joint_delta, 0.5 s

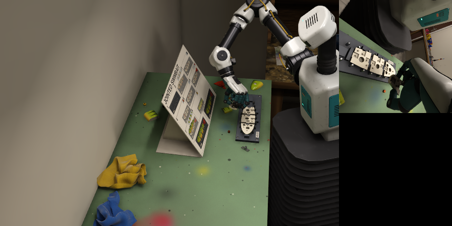R joints -12 120 126 -26 53 43, 332 -176 92, 26 27 -93, -71 70 0, 16, tips 17 24 107, 17 67 108, 6 43 68, -10 41 61, -22 40 54. Torso joints 204. Base. Camera 807 1183 1226, -11 -77 -63, -98 19 -5

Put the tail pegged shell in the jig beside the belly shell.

R495521506518486491497t500501499i500497499m500500501r500500500l500500500 B490460432
